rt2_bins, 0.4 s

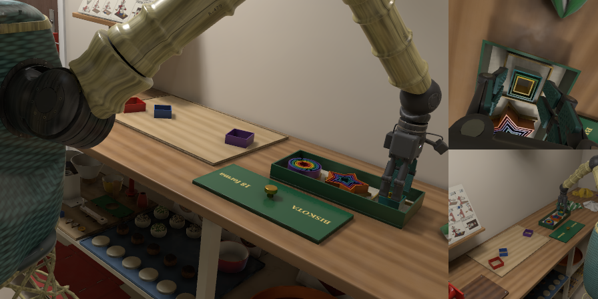R 576 -771 61, 0 1 -100, -99 17 0, 62. Base. Camera -545 -835 533, 84 40 -37, 46 -88 9

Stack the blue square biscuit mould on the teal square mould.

0 140 179 142 126 127 113 87 128 128 128
